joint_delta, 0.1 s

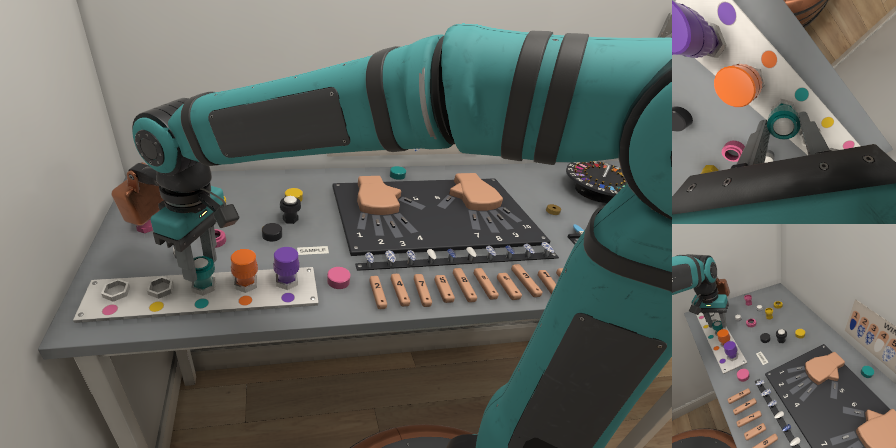R joints -66 -5 116 0 69 -6, 276 473 60, 0 0 -100, -95 31 0, 42. Camera -226 234 527, 81 3 -59, 8 -100 5

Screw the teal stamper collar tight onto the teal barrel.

R500500502501499876490
